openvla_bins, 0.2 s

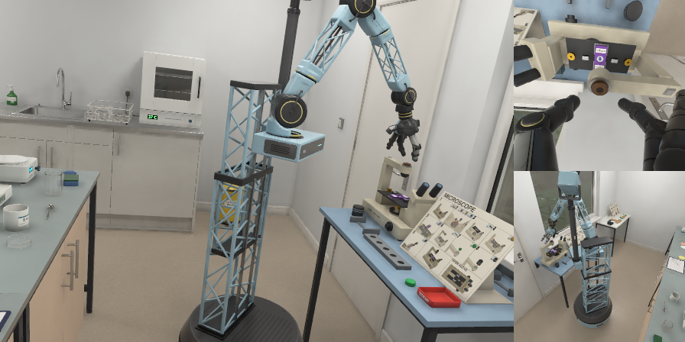R 708 -79 1951, 21 92 33, -24 -28 93, 67, tips 0 -46 176, 30 125 157, 0 44 178, -30 125 157. Base. Camera 683, 13 -96 -25

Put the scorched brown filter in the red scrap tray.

127 137 130 126 126 128 103 128 131 128 128 128 128 128 124 128 128 128 128 128 128 128
